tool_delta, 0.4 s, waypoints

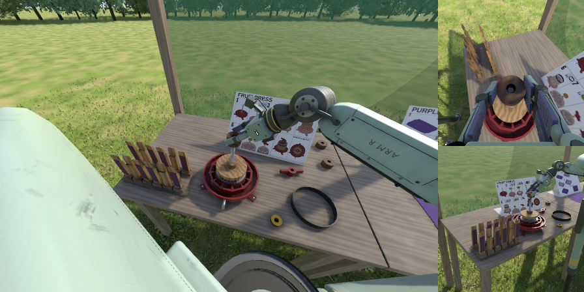R 54 322 380, -57 71 42, 59 -1 81, 47. Base. Camera 1352, 0 69 72, 100 0 0

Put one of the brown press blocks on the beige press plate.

R447499553500501501497 B500500500
